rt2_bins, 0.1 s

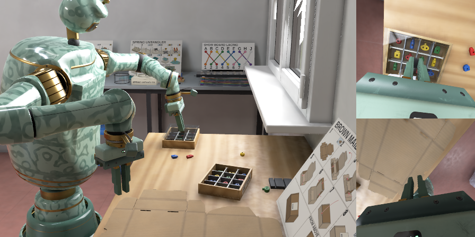R 345 -402 128, 0 0 -100, -70 -71 0, 12. L 436 290 62, 23 2 -97, -8 -100 -4, 11. Base. Camera 569 -1267 574, -9 95 -29, 100 9 -1

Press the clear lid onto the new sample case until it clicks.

0 128 128 128 128 128 128 227 128 128 128 128 128 128 254 128 128 128
